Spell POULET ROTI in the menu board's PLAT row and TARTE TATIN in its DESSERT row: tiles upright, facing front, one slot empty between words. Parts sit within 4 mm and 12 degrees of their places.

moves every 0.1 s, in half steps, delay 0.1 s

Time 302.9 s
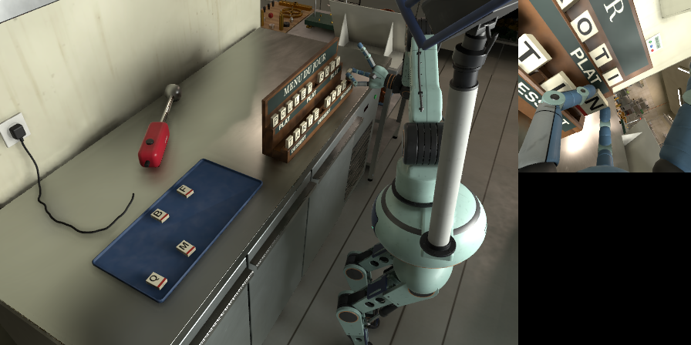C541 R594713651417498556549449571092t500476646i598557626m478513646e625643572

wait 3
R500504502499498498500
R500508502499496496500
R501512502499496496500
R502518500
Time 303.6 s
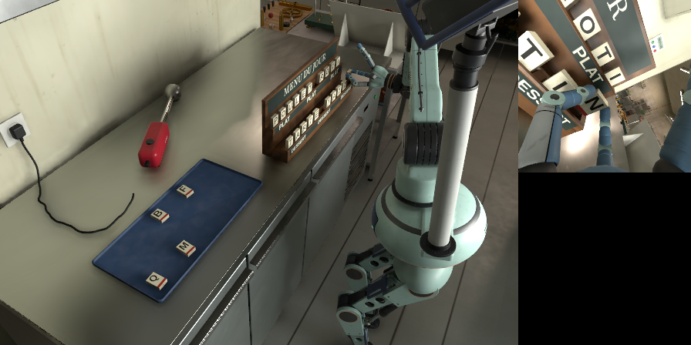C541 R594715651416501554546448572092t500476646i598557627m478513646e626643572

R500522500499498498500
R498522500
R500516500
R500510500
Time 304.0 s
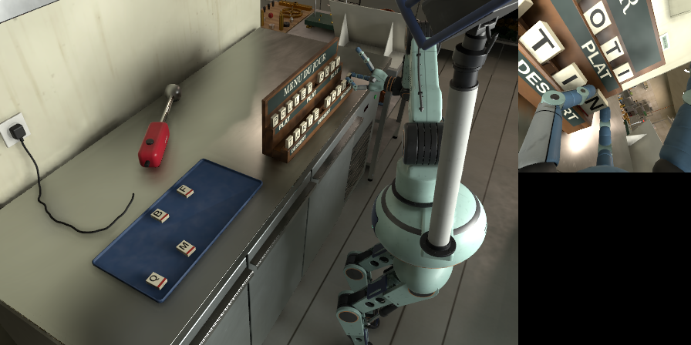C541 R594719651415502553545448573092t500476646i598557627m478513646e626646574

hold
hold
hold
Rt500495501m490506500
Rt500493501m489506499
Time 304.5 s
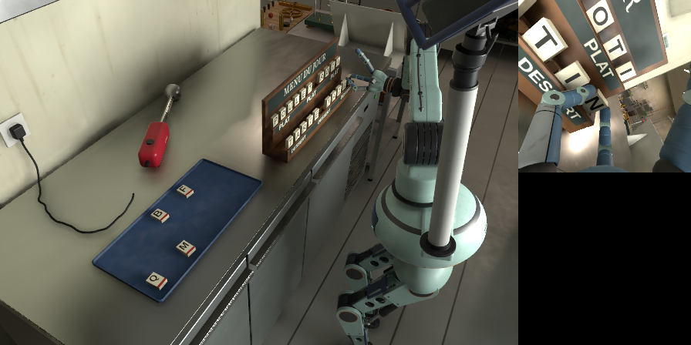C541 R594719651415502553545448573093t500476646i598557626m477514646e626647574

Rt500491501m490506499
Rt500497500m494503500
Rt500503500m500500501
Rt500507499m503498501
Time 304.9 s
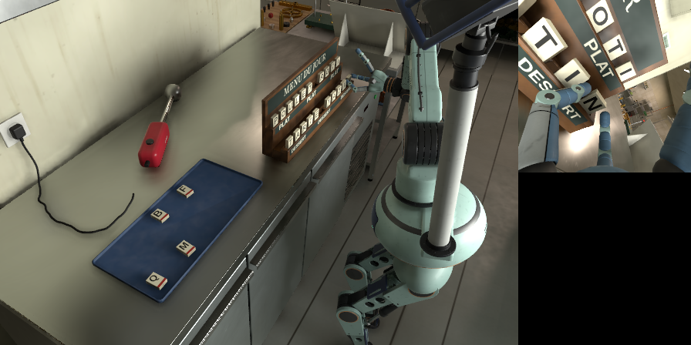C541 R594719651415502553545448573104t500470647i598557626m467519646e626647574

Rt500504500
hold
hold
hold
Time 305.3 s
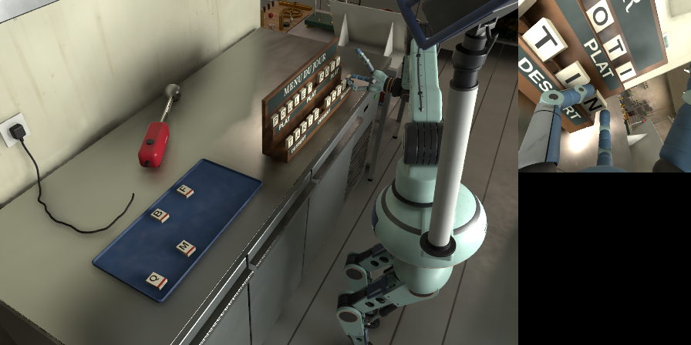C541 R594719651415502553545448573099t500474647i598557626m471517646e626647574

hold
R510500492
R524498485
R541492475
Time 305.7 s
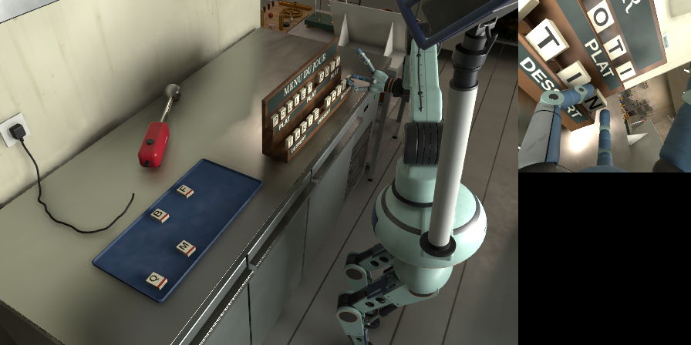C541 R596719649415502553545448573099t500474647i598557627m471517646e628646573

R551488469
R544488471
R527488482
R512492493
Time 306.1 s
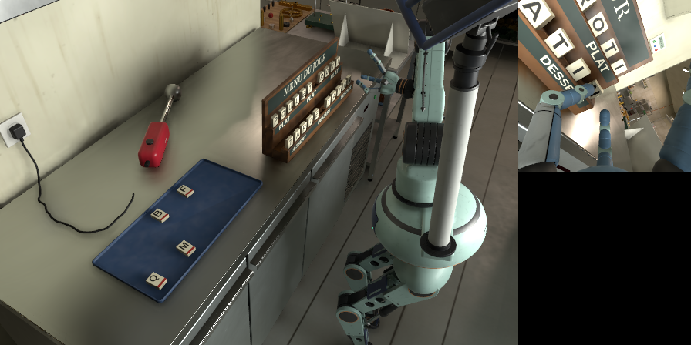C541 R605717644416502554545448573099t500474647i598557626m471517646e634643571

hold
R500500500
hold
R502500499t500484500i476486517m488506500
R506494493t500467499i454473520m478512500
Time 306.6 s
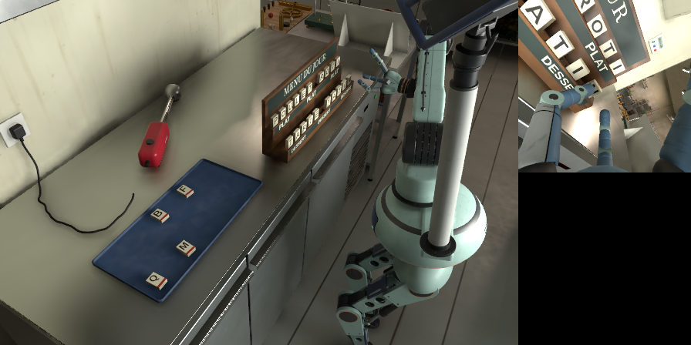C541 R606716643415502553545448573099t500473647i597556627m471517646e634642570

R512484486t500458499i468481516m469518500
R513468470t500461500i493496506m470517501
R513452454m477513499
R503442445
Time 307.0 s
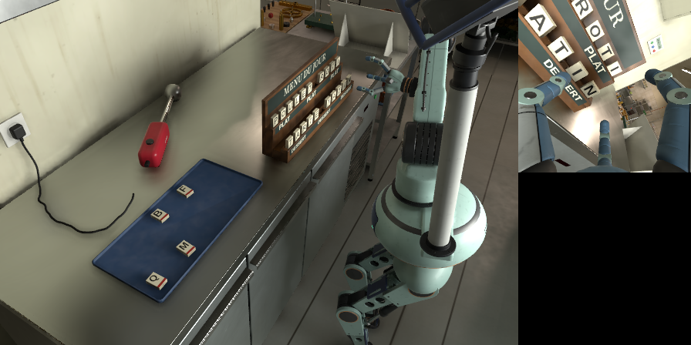C541 R608712639416502554545448573133t500426648i567539647m437536648e635635566

R494440441t500495499
R487442443
R484448447
R487462462
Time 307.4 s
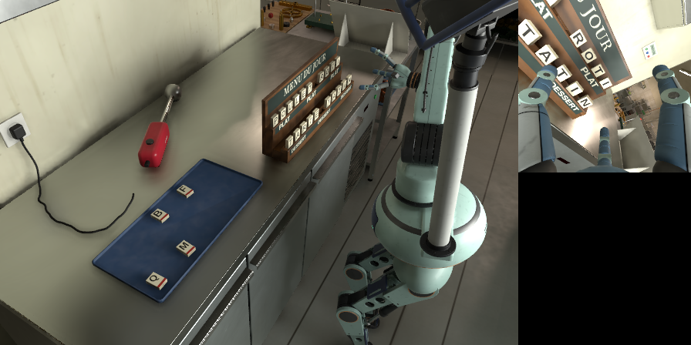C541 R607699626416502554545448572142t500418647i571541647m429541647e632622556

R493478478
R496490491
R499496498
hold
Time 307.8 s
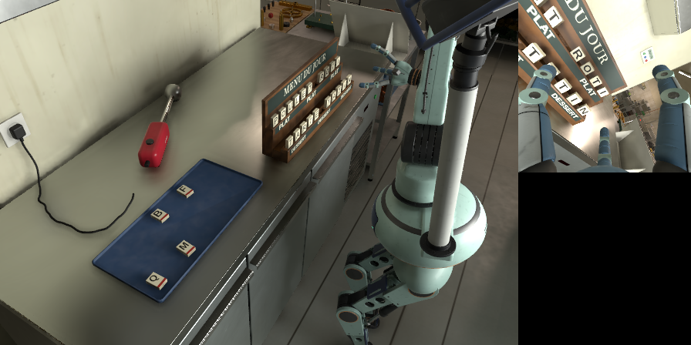C541 R605695622416502554545448573142t500417647i571541647m429541647e631619554

hold
R500500500
hold
hold
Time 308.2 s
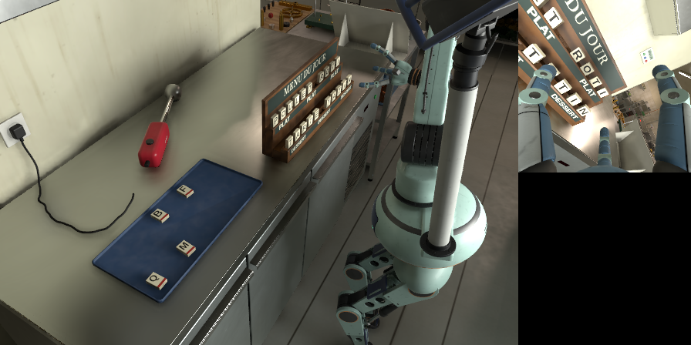C541 R605695622415502553545448573142t500417647i571541647m429541647e631619554

hold
hold
hold
hold
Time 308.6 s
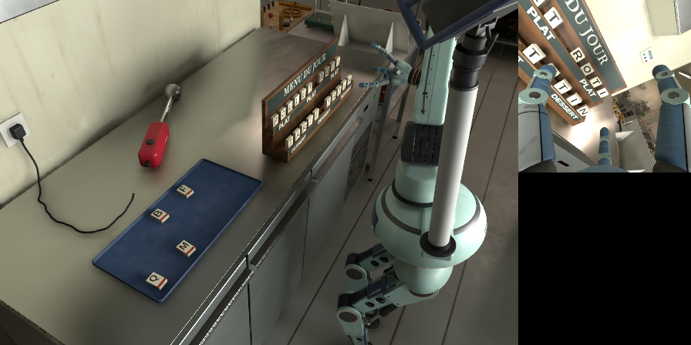C541 R605695622415502553545448573142t500417647i571541647m429541647e631619554

done
